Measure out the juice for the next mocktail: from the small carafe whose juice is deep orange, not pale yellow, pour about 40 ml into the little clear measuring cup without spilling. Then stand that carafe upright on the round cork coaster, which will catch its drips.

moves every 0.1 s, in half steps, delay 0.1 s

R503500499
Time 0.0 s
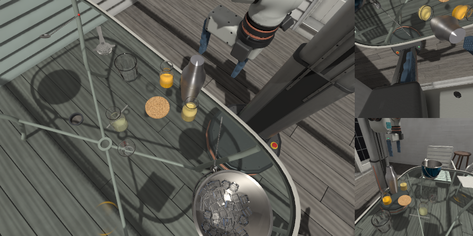C567 R541595322500600500426500568096e536491365

R506500492498510495500
R511500481493526486500
R520500470488544473500
R526498462484556462500
R531498457483560455500
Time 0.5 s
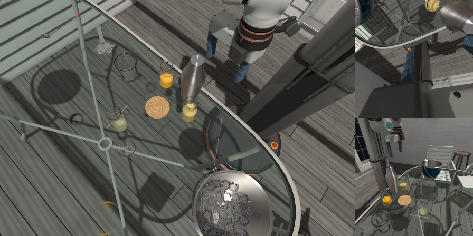C567 R544595317515599492447515583096e534495368

R533498456484562449500
R534496459485560447500
R534494460484558444500
R532492464485556442500
R528492469485556441500
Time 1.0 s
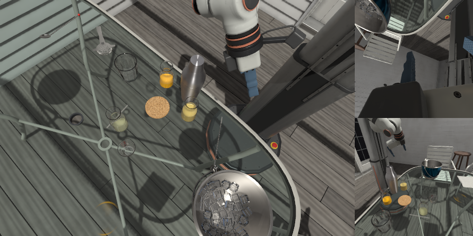C567 R552594306547578459515538591096e530512381

R521490472487556441500
R517488477487554441500
R512488479490554440500
R504486482492556441500
R493486486494556442500
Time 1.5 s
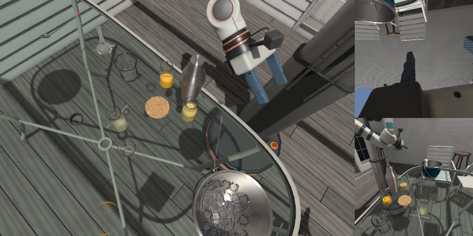C567 R556591300550542425576519562096e536530395

R486486487494556440500
R477490487498556442500
R466494487502554442500
R457500487505550441500
R451510486510546441500
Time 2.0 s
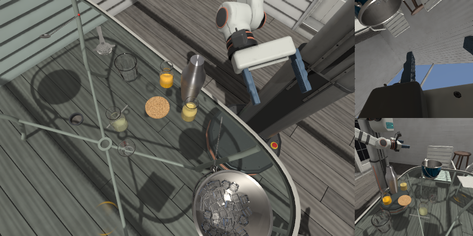C567 R549588297520520404594469513096e547542406

R444522488515540443500
R439534490519534445500
R429546496525530445500
R417558504531528446500
R406566518533528447500
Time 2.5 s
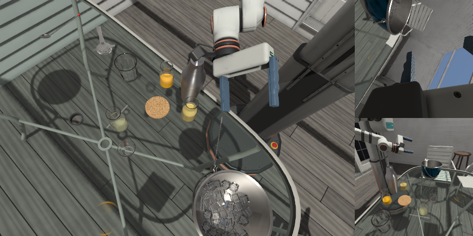C567 R532597295500532405561425475096e551549406

R398566535534528445500
R398560555535528443500
R404550570531530442500
R419542586526530439500
R435538600522530437500
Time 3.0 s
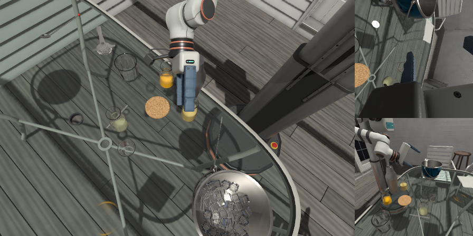C567 R506614309504558419503418442096e546551401

R452532610518532438500
R469526616512534435500
R487524619509534436500
R504522621508534440500
R517522622507536442500
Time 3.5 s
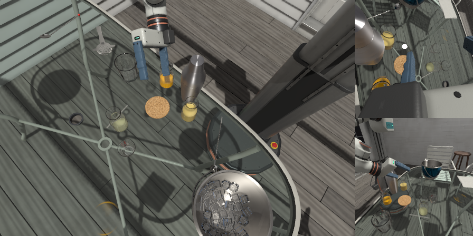C567 R497622340517559421440443444096e544552398

R526522622508538444500
R534522617512540446500
R538522614513542449500
R535518597513538457500
R529514571512530468500
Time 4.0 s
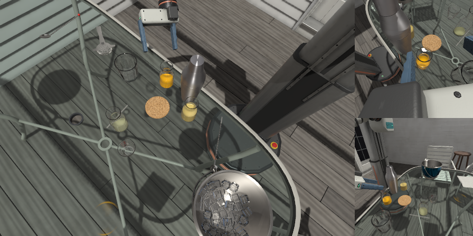C567 R505628372515555418404487473096e546554400

R518508541511518481500
R508502517
hold
hold
hold
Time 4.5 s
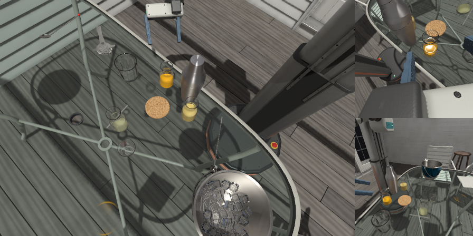C567 R508630380513558419401500484096e548554402

hold
hold
R505496494
hold
R504498495501500498500
hold
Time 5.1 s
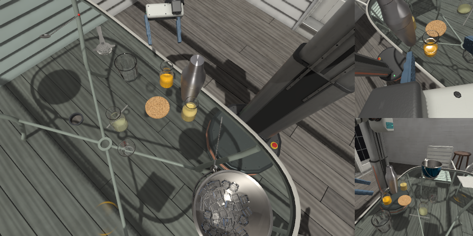C567 R508630380513558420401500484096e548553402

hold
hold
R503506497e501512498
R503520497e501526498
R501536498e500542496
R501548498e500556491
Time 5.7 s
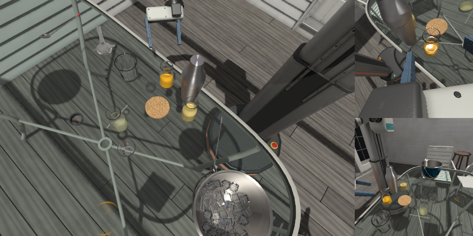C567 R508634380513558420401500484096e548555402

R501548498e500556491
R503542497e500548496
R503538497e499544497
R503536497e500540500
R503536497e500540500
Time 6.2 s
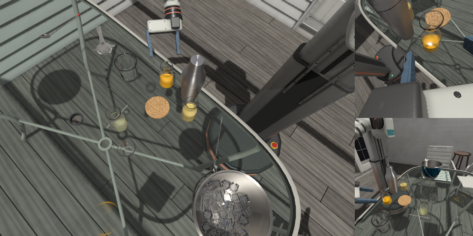C567 R508647380513558420401500484096e548569401

R501534498e500538500
R502522496e499524506
R502508496e500508504
hold
hold
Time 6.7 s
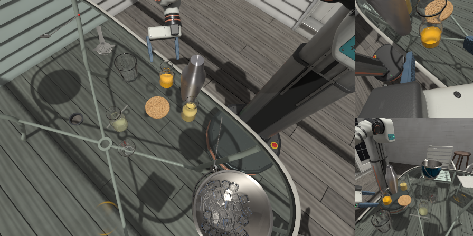C567 R508653380513558420401500484096e548576402

R506508483
R506518468500500500490
R502526453501502503500
R497528444501502503485
R493524444
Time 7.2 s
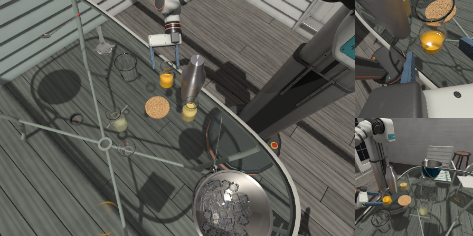C567 R508658372513558420401500484081e549578402

R491518448
R497510459
R500504471
R500502485
hold
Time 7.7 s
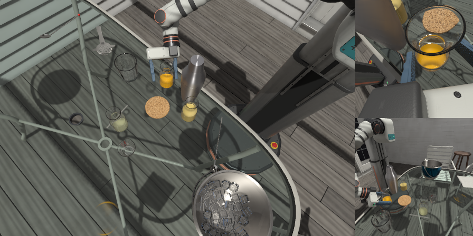C567 R507662361513558420401500484081e550582400

hold
R501498498500502500460
R501498498500500500460
R503498499500500500460
R503498499500500500460
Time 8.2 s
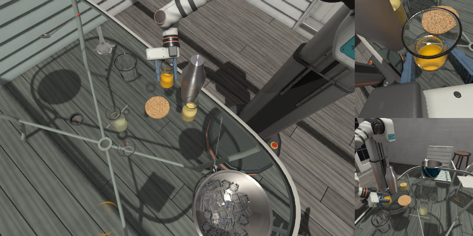C567 R506662361512558420401500485058e550583400

R501496498502500501490
R501486498502500501490
R501474498500498500490
R500464496500494500500
R497458492500488500500
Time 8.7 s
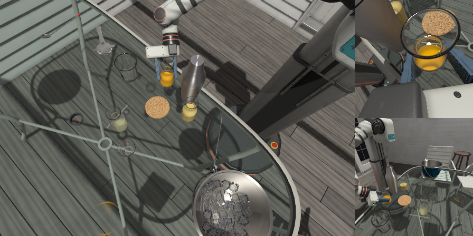C567 R506658361513559420401500484058e549579401

R493460490500486500500
R493466490500486500500
R498480495
R501492498500498500500
hold
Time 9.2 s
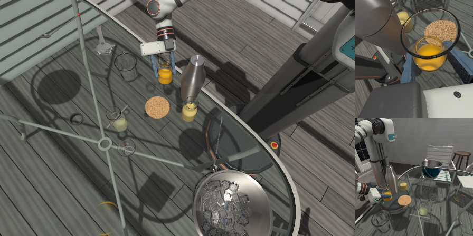C567 R504650359521559422403500474058e545574401

hold
hold
hold
R494476489501492498500
R486454478502486496500
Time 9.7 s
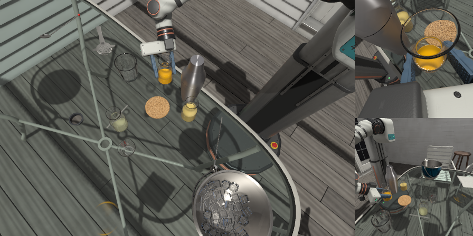C567 R504650359522559422404501473058e545574401

R475438462503488493500
R467428447503494488500
R461430432503504484500
R459442417505514480500
R459456407504522477500
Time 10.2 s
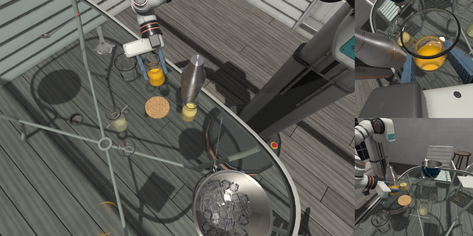C567 R495633345533558426406513469058e541573396

R459466402505528476500
R463476399507534475500
R464484396510536474500
R467490395512538475500
R467494395512540475500
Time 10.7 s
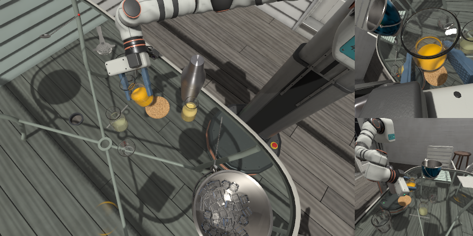C567 R484626318525557422408539498058e536584380

R471500401511542476500
R473504404513542477500
R476506412514542478500
R480506418514544478500
R484508424514546480500
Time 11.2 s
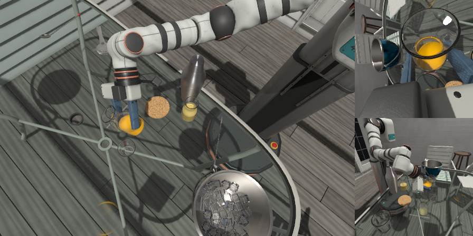C567 R475626292508563423426556538058e536590359

R487512432513546482500
R489516438510546483500
R491518443510546483500
R496518452509544484500
R499520460507542485500
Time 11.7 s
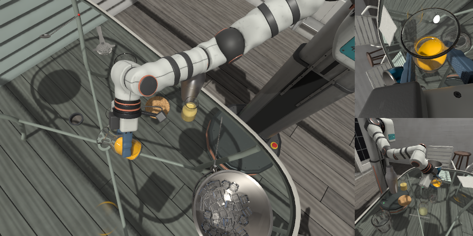C567 R471630274489572431462561570058e539592341

R501516470505534489500
R502512481503524493500
R503506493502512496500
hold
hold
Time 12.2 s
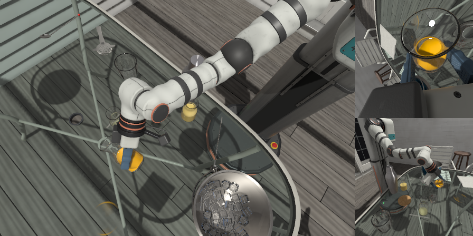C567 R470633268479575438484560578058e543592333

hold
hold
hold
R503498503
hold
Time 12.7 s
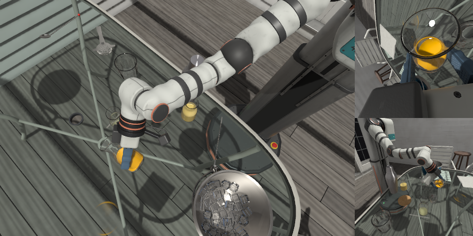C567 R470633268479575437484560578058e543592333

hold
hold
R502502495501508498500
R503506488502516496500
R502510486500522496500
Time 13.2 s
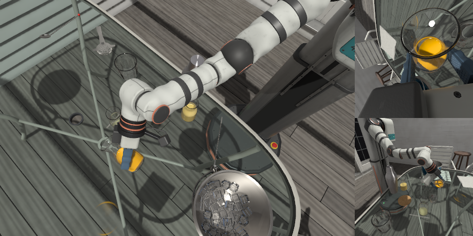C567 R470634268477576439488560579058e543592332

R501516483498526495500
R500520480499530493500
R502522481498532495500
R503526484496532494500
R502530486493532492500
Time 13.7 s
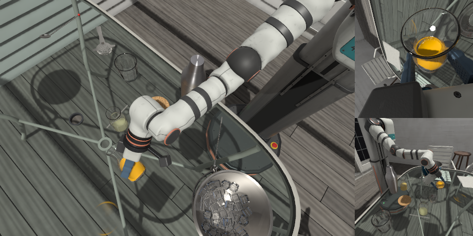C567 R469640263466576445513562578058e547592327

R503532488490530493500
R505534494488528492500
R504534500489526491500
R503530503489522491500
R502522505493516492500
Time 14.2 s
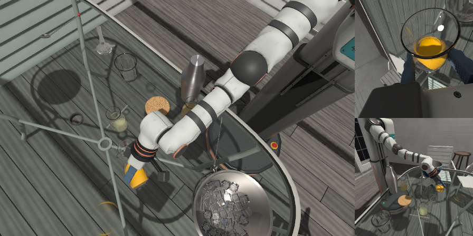C567 R469650260458574448538567564058e549591322

R501514507495512496500
R502504505496506498500
hold
hold
hold
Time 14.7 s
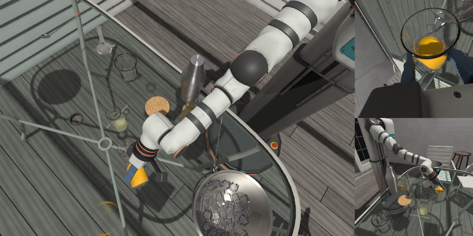C567 R469653262456573448544568558058e549591322

R504496502492500494500
R503492503479500488500
R502484505473500488500
R501478507471498487500
R503476508473498488500
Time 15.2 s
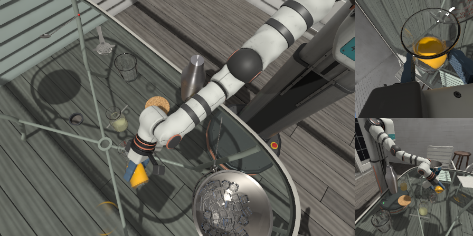C567 R469652262462567437551572547058e548593326

R502476505476498489500
R502476505476498489500
R501480507479500488500
R499484506484500493500
R500486504489500495500
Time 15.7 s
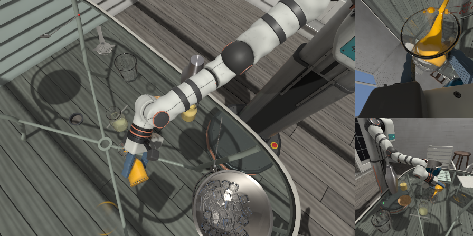C567 R469646264469555423558575530058e545595334

R502488505491500496500
R503490503491500496500
hold
R502496501498500499500
hold
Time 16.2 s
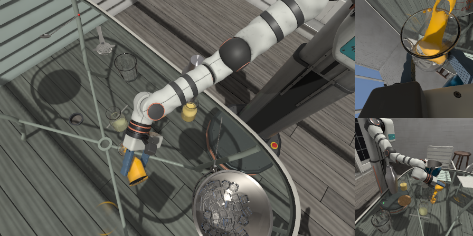C567 R468645264471551419561575525058e544595337

hold
hold
hold
hold
hold
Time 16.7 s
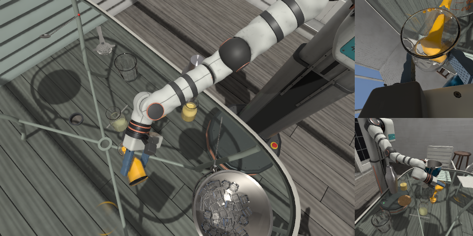C567 R468645264471550419561575525058e544595337

hold
hold
hold
hold
hold
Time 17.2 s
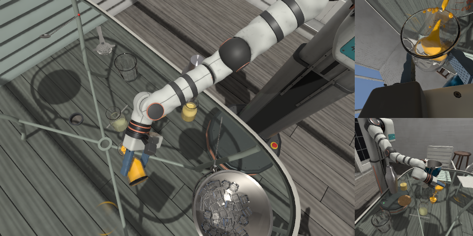C567 R468645264471550419561575525058e544595337

hold
hold
hold
hold
hold
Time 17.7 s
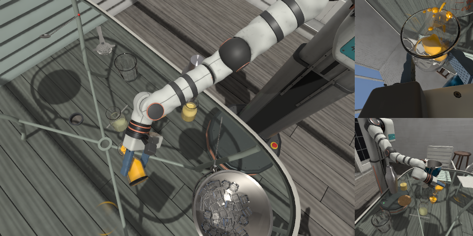C567 R468645264471551419561575525058e544595337

hold
R504498500502500501500
R505506498511498505500
R507516494521498512500
R508518493525500513500
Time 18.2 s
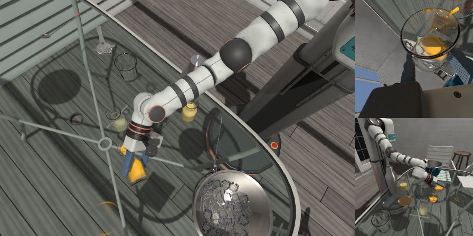C567 R468646264470554422559575530058e544595336

R506518492527502512500
R505518494527502512500
R506518496527502512500
R503516497525500513500
R503512497525500513500
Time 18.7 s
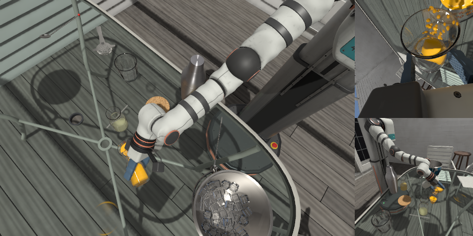C567 R469652262462569438550572549058e548594328

R505506498522500510500
R505500498515500507500
R503496499507500503500
hold
hold
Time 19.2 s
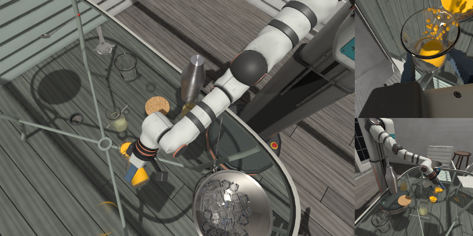C567 R470653262458574448544567559058e549591322

hold
R504494500501500503500
R504484495504490506500
R507472490506476511500
R507460490510464516500
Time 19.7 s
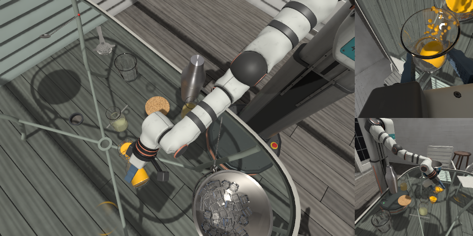C567 R470651261458574447539567563058e550592323

R508452493513456519500
R509450500513452519500
R509454509511450518500
R510458518508448517500
R509460524506448516500
